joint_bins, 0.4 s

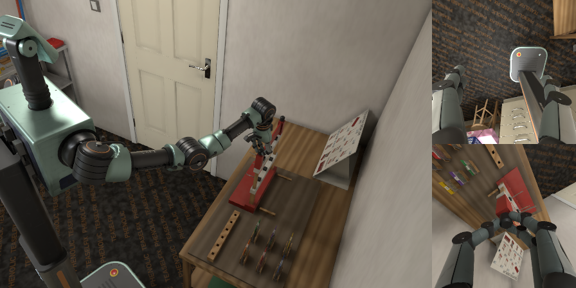R joints 65 12 44 7 -99 -86, 714 -358 400, 17 -1 -98, 22 98 3, 8, tips 0 -13 143, 12 16 146, -12 10 146. L joints -32 4 135 1 -103 89, 243 255 185, 0 4 -100, -5 -100 -4, 126, tips 0 75 145, 12 -74 147, -12 -74 147. Torso joints 916. Base. Camera -169 -917 1329, 55 51 -66, 71 -70 5

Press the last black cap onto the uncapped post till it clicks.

128 128 128 128 128 128 17 128 101 145 128 153 140 128 150 139 128 128 128 128 128 128 255 128 128 128 128 128 128 128 128 128 128 128 128 128
